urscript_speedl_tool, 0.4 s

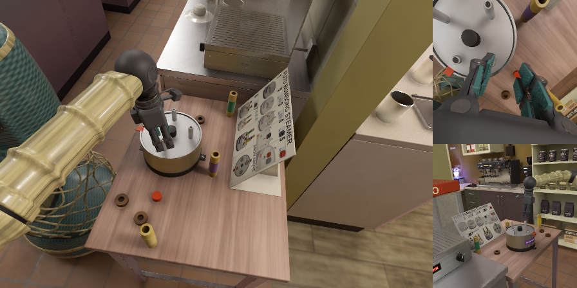R -103 550 431, 15 99 3, 31 -2 -95, 46. Camera 756, 8 79 60, 100 -10 0

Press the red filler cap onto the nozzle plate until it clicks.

speedl(in_tool([-0.096, 0.170, 0.115, -0.10, 0.32, 0.47]), a=5)
rq_move(150)
